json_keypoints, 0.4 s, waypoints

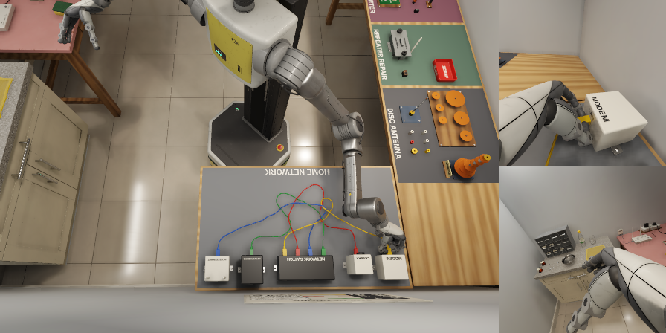R 490 -338 436, 65 42 -63, 48 -87 -8, 104, tips 9 -10 133, 25 112 135, 7 113 135, -11 113 131. L 153 914 34, 46 46 -76, 72 -69 1, 2, tips 18 -38 122, 19 -63 123, 7 -48 68, -11 -47 60. Base. Camera 615 567 1277, -25 -22 -94, -71 71 2
{"right": {"points": [411.8, -389.2, 510.9, 460.3, -284.6, 440.7, 520.2, -392.3, 430.5], "thumb": [8.8, -9.9, 133.1], "index": [24.9, 112.2, 134.9], "middle": [6.5, 112.7, 135.3], "ring": [-11.4, 113.1, 131.3]}, "left": {"points": [98.3, 858.2, 125.5, 161.0, 906.3, 34.5, 145.2, 921.4, 34.3], "thumb": [17.5, -37.6, 122.2], "index": [19.5, -63.0, 123.1], "middle": [7.3, -48.4, 67.5], "ring": [-11.1, -46.7, 59.9]}, "base": [0.0, 0.0, 0.000]}

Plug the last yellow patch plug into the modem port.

{"right": {"points": [413.1, -387.6, 511.0, 461.5, -283.0, 440.6, 521.4, -390.8, 430.5]}, "left": {"points": [98.2, 859.2, 124.8, 162.3, 905.8, 33.7, 143.6, 923.7, 33.5], "thumb": [17.4, -34.6, 122.2], "index": [19.2, -67.4, 123.2]}, "base": [0.2, 0.3, -0.001]}
